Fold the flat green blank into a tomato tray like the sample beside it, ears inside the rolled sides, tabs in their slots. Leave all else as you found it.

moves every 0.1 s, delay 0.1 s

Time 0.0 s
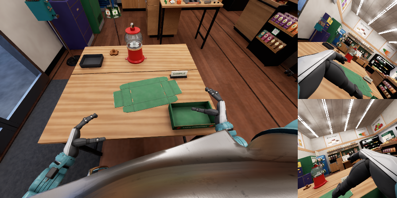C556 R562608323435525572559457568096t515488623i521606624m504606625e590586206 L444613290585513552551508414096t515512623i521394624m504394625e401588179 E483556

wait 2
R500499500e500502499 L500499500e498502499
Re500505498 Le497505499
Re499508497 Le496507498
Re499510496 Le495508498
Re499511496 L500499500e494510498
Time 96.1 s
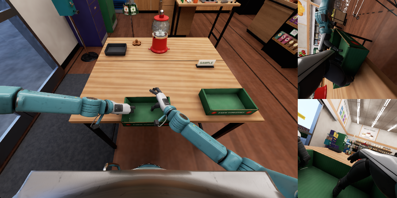C554 R504628341451574547497445584096t517492623i521606624m504607625e582606249 L467634328498587550400500496021t516468623i521431625m504433624e388549286 E500554

L496500503500502500500t500492498i500510498m500506498
Lt499491498i500513497m501508498
Lt499490497
Lt500488496i499513497
Rt492493497 Lt500486496m500508498
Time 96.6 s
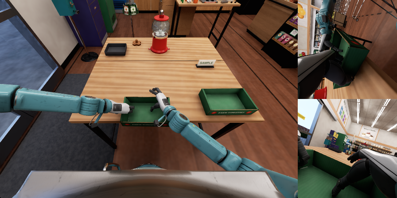C554 R504629341451573547498445584096t519491622i521606624m504607625e581606249 L466633329500587550400500499019t516468623i522432625m504435625e388548286 E500554

Lt500485495i499513496m500508497
Li500514496
Lt500484494m500509496
Lt500483494i499515496
Lt500482493i499515495
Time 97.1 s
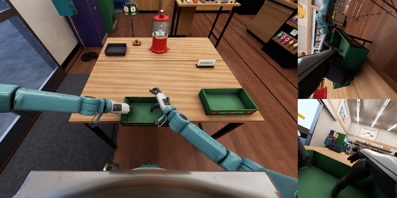C554 R504629341451573546498445584096t519491622i521606624m504607625e581606249 L466633329500587550400500499018t516467623i522433625m504435625e388548286 E500554

Rt491493497
Lt501480493i499516495m501510497
Lt501479492i499518494m501511496
L500500502
L500499502t500484495i500512497m500508497
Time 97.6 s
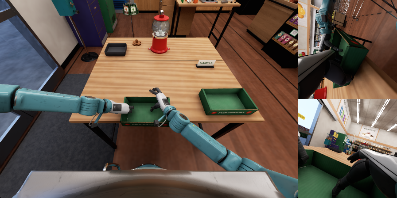C554 R504628341451574546497446584096t518491623i521606624m504607625e582606249 L466634329499587550400500499012t516465623i521437624m504438624e388548286 E500554

Li500509497
L502498501t500483494i500509497m500506498
L502497501t500480492i499511496m500508497
Lt501477490i499513495m500509496
hold
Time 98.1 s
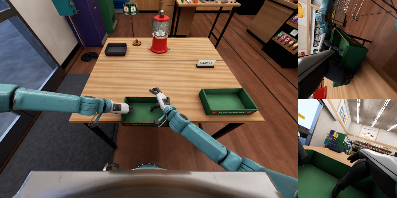C554 R504628341451574546497446584096t518491623i521606624m504607625e582606249 L465633329499587550400500499006t516462622i521442623m504441623e388548286 E500554

Lt501476489i500513495m501510496
hold
Lt500475489m501511496
L502498501
L502498501501501500500i498511495
Rt491493497 L501498501501502500500t499482493i498507498m499508496
L501498502t498489496i499503499m499505497
Lt499495499i500502500m500503499
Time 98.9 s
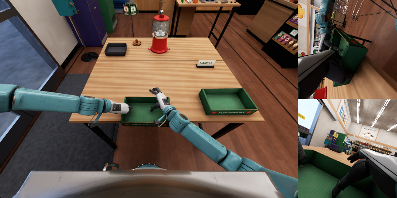C554 R504628341451574546497446584096t518491623i521606624m504607625e582606249 L465633329499586550400499500004t516462623i521443624m505443624e388547285 E500554

L501499503501502500500t500499500i501501500m501501500
L501497504506503500500t500500499i501500499m501500500
L501495507513503501500t500498499i500501499m501501499
L500495507517503502500t500498499i500500499m500500499
L500494508518503503500t500499500i500499500m500499500
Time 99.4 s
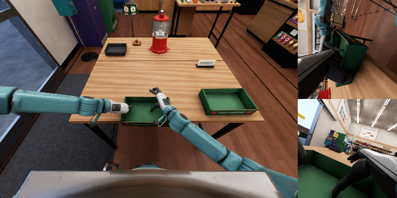C554 R504628341450574546497446584096t518491623i521606624m504607625e582606249 L465632330501583555400499503008t516465623i522442624m505442625e386550283 E500554

L500495509518503503500t499507500i500492501m500492501
L500497509518504503500i500492501m500494501
L500499507518504504500t499509500i500491501m499493500
L500500507518503504500t499506501i500496501m499495501
L500502506514502503500
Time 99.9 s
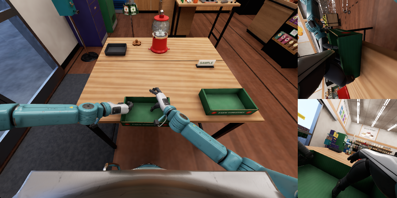C554 R504628341451574546497446584096t518490623i521606624m504607625e582606250 L465629335501558581401490508023t516471623i522433625m505435625e383561276 E500554

L500505503507501502500m500498500
L500507501503501501500
L500507500502500500500i499500500
L501508500502500500500
L500509500503500500500
